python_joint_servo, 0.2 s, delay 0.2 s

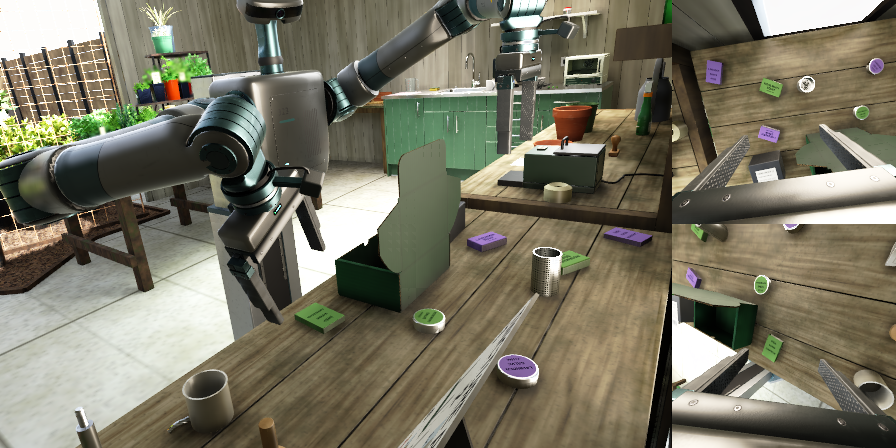R joints 79 75 -69 96 -65 98 17, 502 -452 149, -14 42 -90, 11 -89 -44, 128. L joints 120 11 -113 73 -57 85 -126, 670 36 269, 0 0 -100, 0 -100 0, 128. Torso joints 684. Base. Camera 941 -881 449, -60 73 -34, 79 61 -9
right.servo_j([1.372, 1.306, -1.198, 1.681, -1.142, 1.714, 0.301])
right.gripper.move(0.128)
left.servo_j([2.101, 0.198, -1.976, 1.274, -0.991, 1.476, -2.201])
left.gripper.move(0.128)
torso.move(0.684)
base.move(0.000, 0.000, 0.000)

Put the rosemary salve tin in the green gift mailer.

right.servo_j([1.570, 1.191, -1.409, 1.615, -1.177, 1.761, 0.624])
left.servo_j([2.102, 0.197, -1.979, 1.275, -0.989, 1.474, -2.201])
